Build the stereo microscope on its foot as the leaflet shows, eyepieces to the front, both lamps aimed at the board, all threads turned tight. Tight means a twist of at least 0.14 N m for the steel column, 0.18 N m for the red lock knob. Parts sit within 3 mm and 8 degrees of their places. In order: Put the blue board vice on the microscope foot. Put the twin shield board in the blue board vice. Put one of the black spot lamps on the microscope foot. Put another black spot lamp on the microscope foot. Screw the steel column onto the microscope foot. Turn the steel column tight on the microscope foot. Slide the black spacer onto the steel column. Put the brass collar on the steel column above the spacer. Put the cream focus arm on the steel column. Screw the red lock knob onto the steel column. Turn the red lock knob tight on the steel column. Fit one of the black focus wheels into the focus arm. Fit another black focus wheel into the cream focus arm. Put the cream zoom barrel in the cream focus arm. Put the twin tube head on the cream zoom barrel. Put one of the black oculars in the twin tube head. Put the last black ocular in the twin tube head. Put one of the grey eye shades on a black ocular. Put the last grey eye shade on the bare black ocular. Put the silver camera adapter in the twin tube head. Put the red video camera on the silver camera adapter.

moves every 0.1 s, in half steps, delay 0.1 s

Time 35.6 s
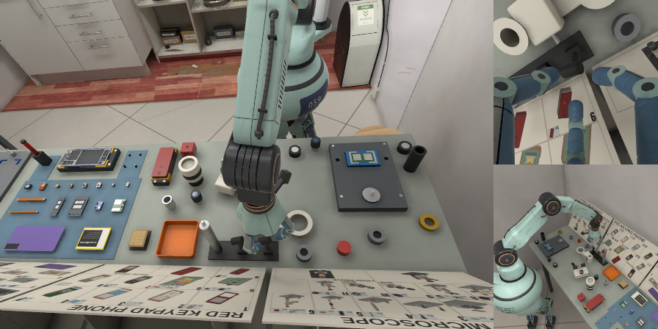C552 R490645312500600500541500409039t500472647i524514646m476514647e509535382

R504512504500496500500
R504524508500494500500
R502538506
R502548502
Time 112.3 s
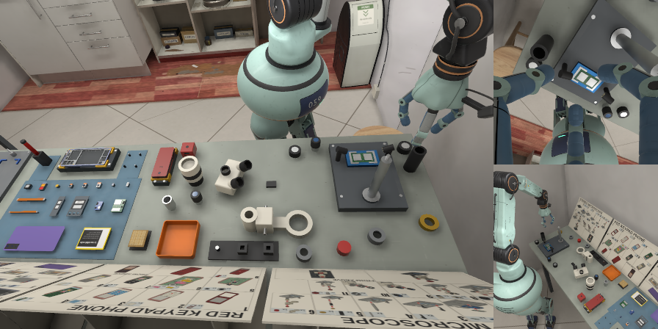C552 R582623360499600500400499497052t500466647i530517647m470517646e548507419

R556576542500478498500
R532568524500488498500
R512552508
R502528502
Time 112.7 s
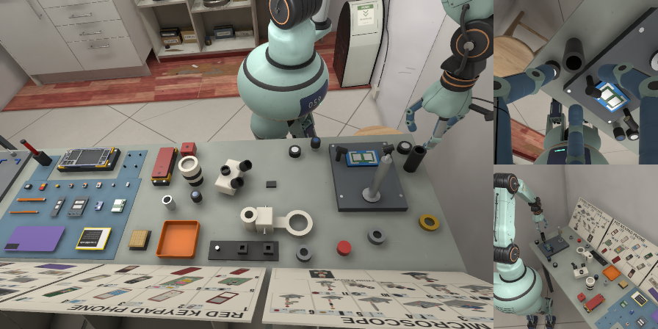C552 R594639368499600500402499481052t500466647i530517647m470517646e557512415

hold
R498500500500500500500
hold
R500502500
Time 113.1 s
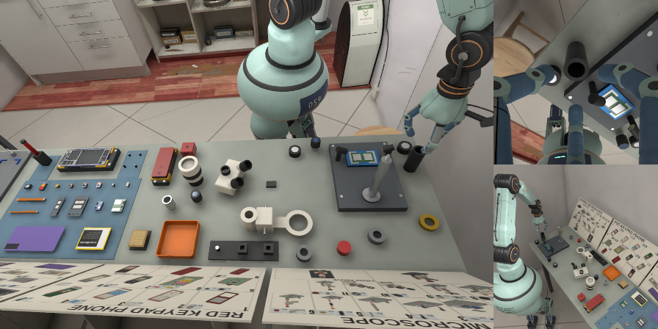C552 R594642368500600500402500481052t500466647i530517647m470517646e558514414

R502508498
R502516496
R502526496
R500532498
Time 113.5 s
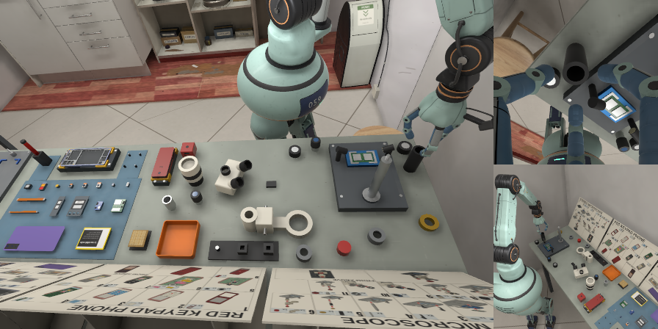C552 R594645368500600500402500481052t500466647i530517647m470517646e559515413

R500532500
R500526500
R500518500
R500510500
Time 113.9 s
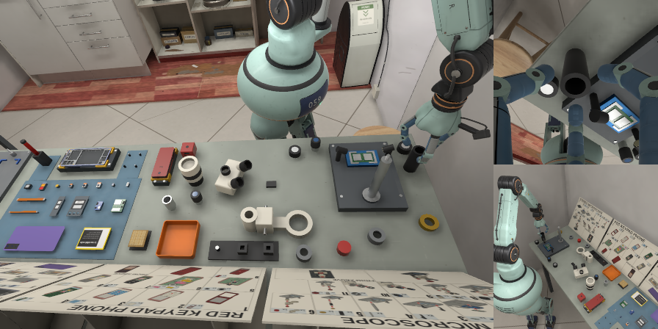C552 R594651368500600500402500481052t500466647i530517647m470517646e562518410

R500504500
hold
hold
Rt500506500i496498500m504498500
hold
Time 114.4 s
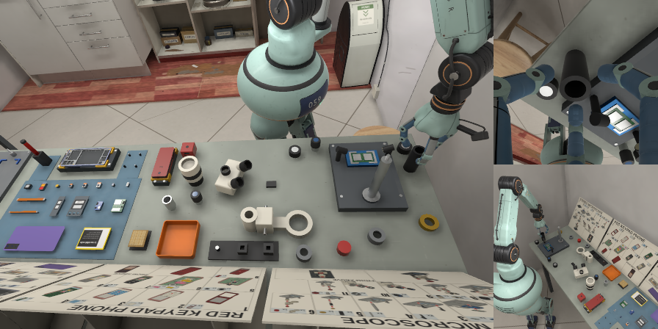C552 R594652368500600500402500481052t500467647i530517647m470517646e562519409

Rt500506500i496498500m504498500
Rt500506500i496497500m504498500
Rt500505500i496497500m504498500
Rt500506500i496498500m504498500
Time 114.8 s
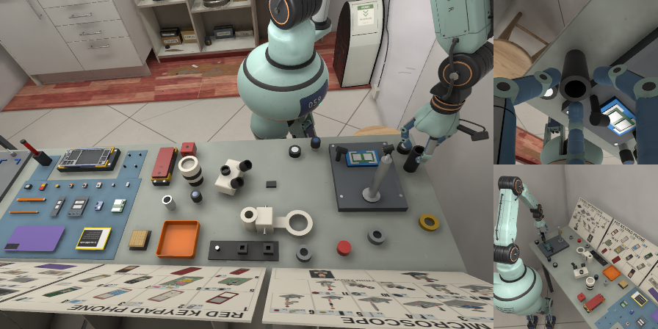C552 R594652368500600500402500481038t500475647i525514647m475514646e562519409

Rt500506500i496498500m504498500
Rt500506500i496498500m504498500
Rt500501500i496497500m499500500
Rt500504498i496497498m504497498
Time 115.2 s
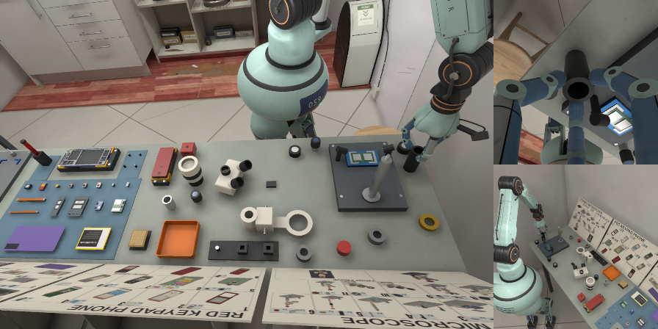C552 R594652368500600500402500481030t500480647i521512647m478513647e562519409

Rt500509496i490494495m511493495
Rt500513494i486492493m515491493
Rt500510496i489494495m512493495
hold
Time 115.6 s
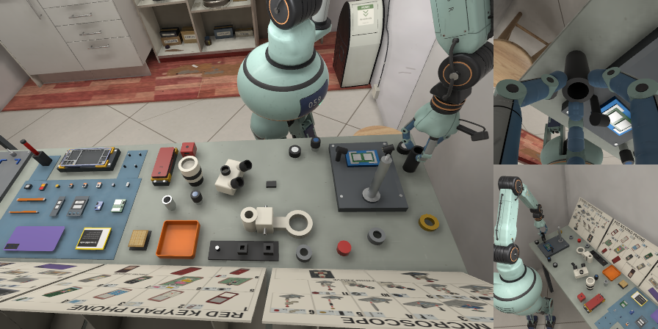C552 R594652368500600500402500481028t500481647i520512646m479512646e562519409

Rt500510496i489493495
Rm512493495
Rt500510495i488493494
R500496500i488492494m513492494
R500478500t500511495
R498456498i487492494m514492494
R486430492500502500500
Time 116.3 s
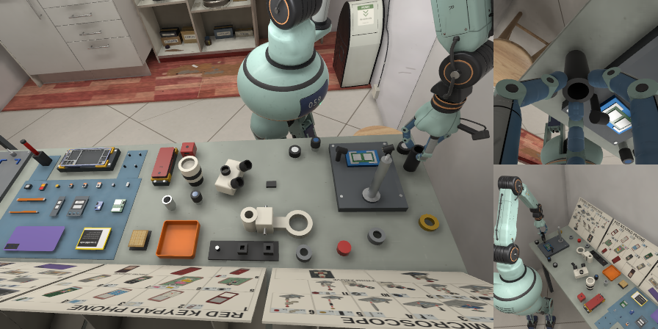C552 R594650368500600500402500481027t500481646i520512646m479512646e561518410

R472414484500504500500i487492493
R462408476500508502500i486491493m514491493
R454410470500510502500t500513494i485491492m516491492
R450412466502512502500
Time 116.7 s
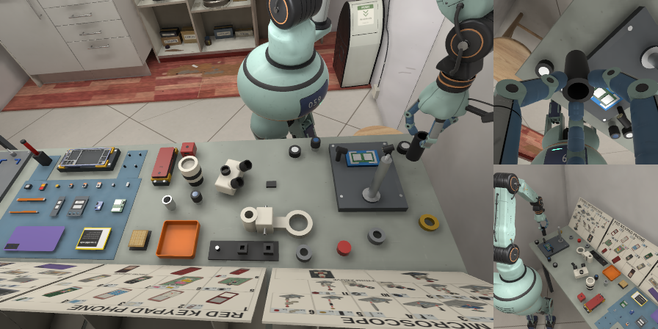C552 R589633365500600499401500484027t500481646i520512646m479512646e553510417

R448414464502512502500
R448418462500512502500
R446418462500514502500
R444422460500516502500
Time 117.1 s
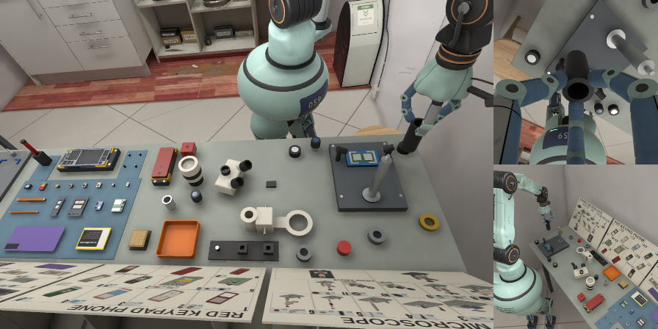C552 R578614357499600500400499493027t500482646i520512646m480512646e544504422

R442430456498514504500
R442454454498512504500
R446482456500510502500
R468510472
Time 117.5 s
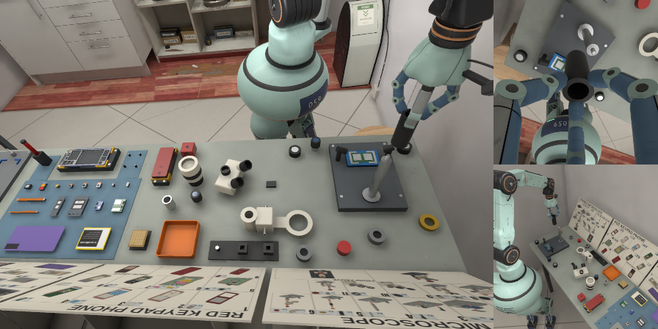C552 R565599348498600499400498504027t500482646i520512646m480512646e538502423

R488524488
R498518498
hold
hold
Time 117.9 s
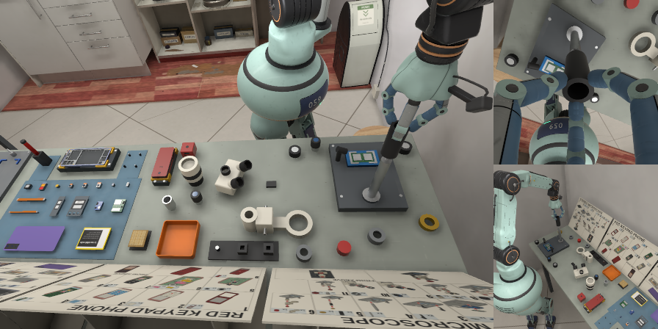C552 R560602344498600500400498506027t500482646i520512646m480512646e538504420

R502506498
R504512498
R502516498
R500520500
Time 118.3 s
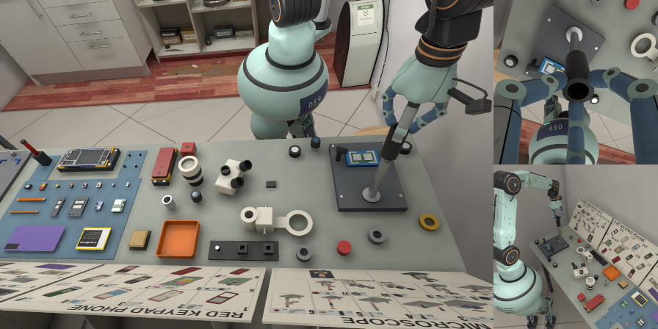C552 R561604343498600500400498506027t500482646i520512646m480512646e538504419

R500518500
R500514500
R500510500
R500508502
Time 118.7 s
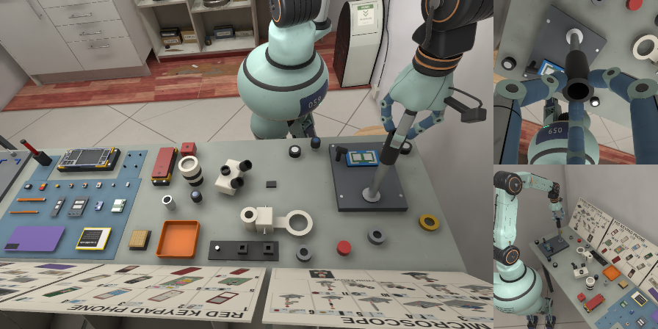C552 R561607343498600500400498506027t500482646i520512646m480512646e539505418

R500508502
R500510500
hold
hold
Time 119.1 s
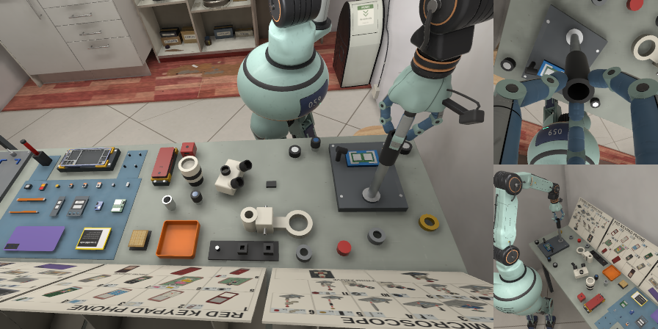C552 R561608343498600499400498506027t500482646i520512646m480512645e539505417

hold
R500504502
R500500502m514490494
R500498500
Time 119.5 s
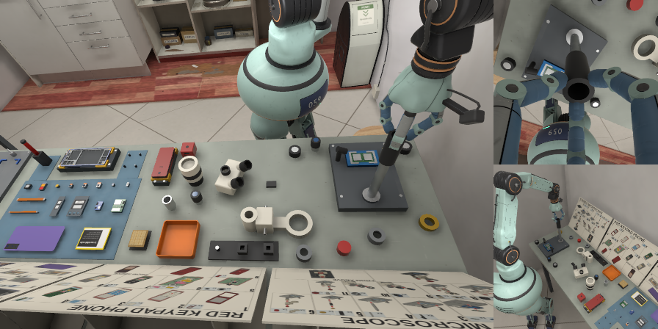C552 R561608344498600499400498506027t500482646i520511646m480512645e539505418

R500496500
R500496500
Rm516490492
hold
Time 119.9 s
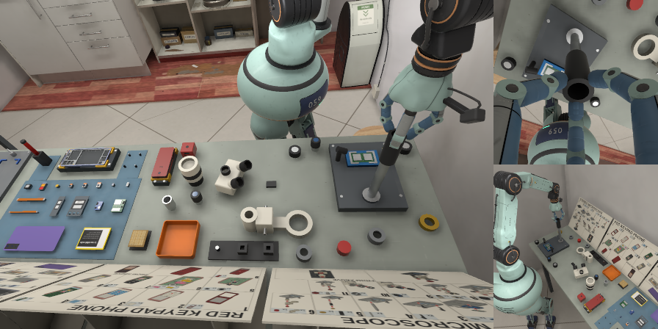C552 R561607344498600500400498506027t500482646i520512646m479512646e539505418

hold
R500498500502500502500
R500496500504500502500
R500498500
R498502500
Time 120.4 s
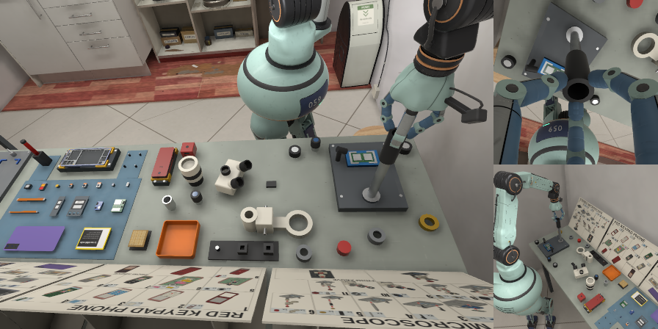C552 R561607344497600501400497506027t500482646i520512646m479512646e539505417

R498508502
R500510500
R502508500
R500508500
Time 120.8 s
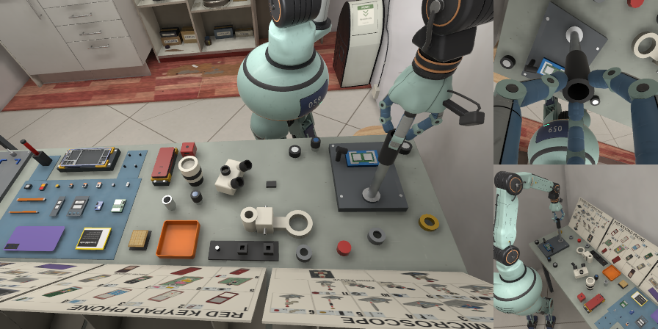C552 R560608344497600501400497506027t500482646i520512646m479512646e539505417

R500508500
hold
hold
R500500500
R500494500
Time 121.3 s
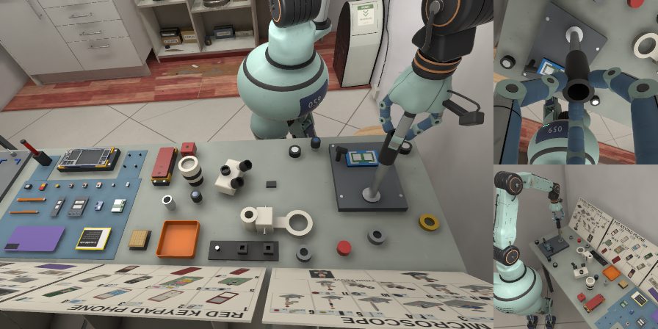C552 R560608344497600501400497506027t500482646i520512646m480512646e539505417

hold
hold
R500498500
hold
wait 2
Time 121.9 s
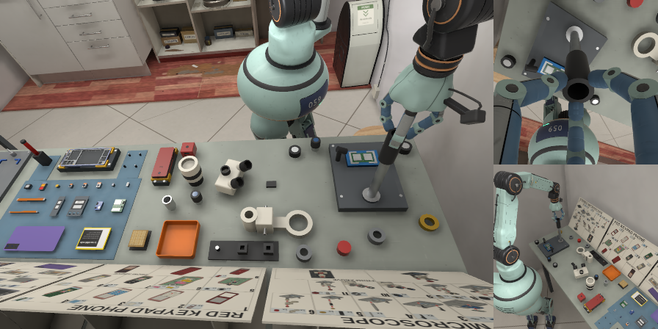C552 R560607344497600501400497506027t500482646i520512646m480512646e539505417

R502498500500500498500
hold
R500502500t499512495i486490493m517491492
R500506500
R500510500
